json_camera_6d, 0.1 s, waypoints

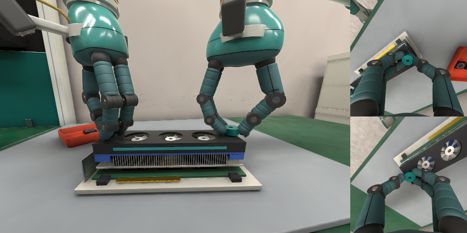R 89 13 193, 1 98 21, -88 -10 47, 14, tips 0 -15 145, 12 15 146, -12 16 146. L -103 13 190, 0 98 21, -80 -13 58, 14, tips 0 16 145, 12 -17 147, -12 -14 146. Base. Camera 140, 0 -98 -20
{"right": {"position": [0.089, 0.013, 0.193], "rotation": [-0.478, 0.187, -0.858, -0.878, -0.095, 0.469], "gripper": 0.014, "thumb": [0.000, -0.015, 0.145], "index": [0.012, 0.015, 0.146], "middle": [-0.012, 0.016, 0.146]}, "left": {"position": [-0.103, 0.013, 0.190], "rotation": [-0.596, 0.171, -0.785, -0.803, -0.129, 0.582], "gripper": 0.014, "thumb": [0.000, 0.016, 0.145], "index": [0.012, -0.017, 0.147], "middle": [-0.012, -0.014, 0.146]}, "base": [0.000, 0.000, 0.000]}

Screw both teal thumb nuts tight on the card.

{"right": {"position": [0.088, 0.012, 0.192], "rotation": [-0.924, 0.083, -0.374, -0.383, -0.192, 0.904], "gripper": 0.001, "thumb": [0.000, 0.000, 0.139], "index": [0.012, 0.004, 0.142], "middle": [-0.012, 0.003, 0.142]}, "left": {"position": [-0.102, 0.012, 0.192], "rotation": [-0.969, 0.053, -0.242, -0.247, -0.205, 0.947], "gripper": 0.000, "thumb": [0.000, -0.004, 0.136], "index": [0.012, 0.002, 0.139], "middle": [-0.012, 0.001, 0.140]}, "base": [0.000, 0.000, 0.000]}
